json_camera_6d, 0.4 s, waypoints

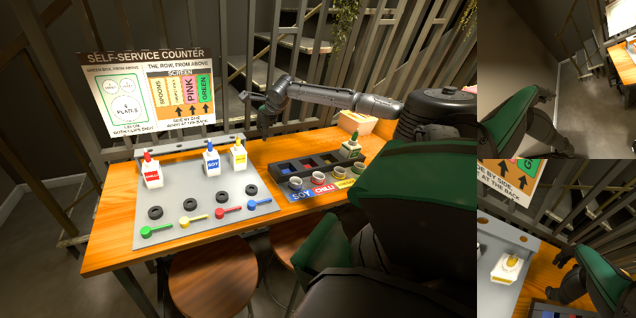R 90 -95 760, -2 81 59, -9 -59 80, 46, tips 15 16 124, 23 77 125, 6 77 125, -10 40 66, -22 39 60. L -492 62 -111, -1 81 59, 71 42 -57, 96, tips 15 12 123, 21 -106 124, 4 -106 125, -13 -107 122, -28 -104 102. Base. Head -45 36. Camera 525, 1 -81 -59
{"right": {"position": [0.090, -0.095, 0.760], "rotation": [-0.996, 0.040, -0.081, -0.089, -0.592, 0.801], "gripper": 0.046, "thumb": [0.015, 0.016, 0.124], "index": [0.023, 0.077, 0.125], "middle": [0.006, 0.077, 0.125], "ring": [-0.010, 0.040, 0.066], "little": [-0.022, 0.039, 0.060]}, "left": {"position": [-0.492, 0.062, -0.111], "rotation": [0.709, -0.413, 0.572, 0.706, 0.423, -0.569], "gripper": 0.096, "thumb": [0.015, 0.012, 0.123], "index": [0.021, -0.106, 0.124], "middle": [0.004, -0.106, 0.125], "ring": [-0.013, -0.107, 0.122], "little": [-0.028, -0.104, 0.102]}, "base": [0.000, 0.000, 0.000], "head": [-0.785, 0.627]}

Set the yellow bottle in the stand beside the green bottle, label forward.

{"right": {"position": [0.000, -0.075, 0.749], "rotation": [-0.975, 0.123, -0.187, -0.224, -0.573, 0.789], "gripper": 0.046, "thumb": [0.015, 0.016, 0.124], "index": [0.023, 0.078, 0.125], "middle": [0.006, 0.077, 0.125], "ring": [-0.010, 0.040, 0.066], "little": [-0.021, 0.039, 0.060]}, "left": {"position": [-0.492, 0.062, -0.111], "rotation": [0.709, -0.413, 0.572, 0.706, 0.423, -0.569], "gripper": 0.096, "thumb": [0.015, 0.012, 0.123], "index": [0.021, -0.106, 0.124], "middle": [0.004, -0.106, 0.125], "ring": [-0.013, -0.107, 0.122], "little": [-0.028, -0.104, 0.102]}, "base": [0.000, 0.000, 0.000], "head": [-0.785, 0.627]}
